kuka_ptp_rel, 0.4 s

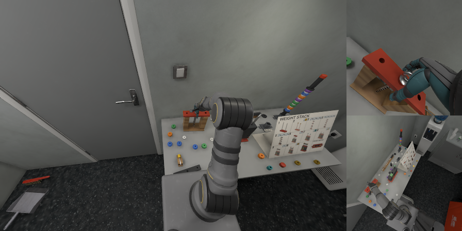R joints 12 28 -1 106 26 10 -31, 559 -82 177, 0 0 -100, 100 -9 0, 64, tips 12 0 105, 18 78 106, 3 76 106. Torso joints 580. Base. Camera 18 149 790, 66 -8 -75, -12 -99 0

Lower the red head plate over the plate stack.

PTP_REL {A1 0.67, A2 0.42, A3 0.64, A4 0.01, A5 0.13, A6 -0.45, A7 -0.44}
GRIP(53.6)
SET_thumb({thumb_x 0.2, thumb_y 3.8, thumb_z 0.1})
SET_index({index_x -0.1, index_y -5.2, index_z 0.0})
SET_middle({middle_x 0.1, middle_y -7.5, middle_z 0.0})
